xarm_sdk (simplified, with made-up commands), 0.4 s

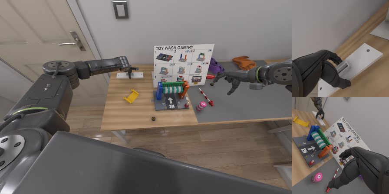R 503 -282 255, 0 1 -100, 82 57 0, 73, tips 12 -3 104, 20 82 106, 6 82 105, -8 34 56, -18 33 50. L 655 264 79, 0 0 -100, -96 -27 0, 51, tips 13 -5 105, 20 -68 106, 6 -69 105, -8 -35 48, -18 -34 44. Base. Head 13 56. Camera 123 15 624, 54 12 -83, 22 -98 0
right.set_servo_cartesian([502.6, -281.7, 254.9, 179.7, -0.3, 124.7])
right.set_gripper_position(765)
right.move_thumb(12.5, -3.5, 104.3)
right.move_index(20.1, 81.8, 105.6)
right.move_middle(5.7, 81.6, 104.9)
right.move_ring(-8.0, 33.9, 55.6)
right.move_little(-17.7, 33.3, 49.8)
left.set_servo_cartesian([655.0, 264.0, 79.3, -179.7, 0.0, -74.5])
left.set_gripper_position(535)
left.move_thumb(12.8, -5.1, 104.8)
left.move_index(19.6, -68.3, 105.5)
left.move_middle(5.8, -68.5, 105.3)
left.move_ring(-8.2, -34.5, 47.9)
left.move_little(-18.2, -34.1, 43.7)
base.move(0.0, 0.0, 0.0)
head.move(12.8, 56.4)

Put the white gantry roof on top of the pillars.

right.set_servo_cartesian([502.1, -279.7, 255.5, 179.7, -0.3, 124.7])
right.set_gripper_position(769)
right.move_thumb(12.5, -3.3, 104.3)
right.move_index(20.0, 81.8, 105.5)
right.move_middle(5.7, 81.8, 104.9)
right.move_ring(-8.0, 33.9, 55.7)
right.move_little(-17.3, 33.4, 49.2)
left.set_servo_cartesian([654.6, 265.7, 79.0, -179.8, 0.0, -74.5])
left.set_gripper_position(379)
left.move_thumb(13.9, -26.7, 102.7)
left.move_index(18.7, -56.8, 104.3)
left.move_middle(5.5, -58.1, 103.2)
left.move_ring(-8.2, -34.8, 47.3)
left.move_little(-18.0, -34.4, 43.5)
base.move(1.5, -8.6, 0.7)
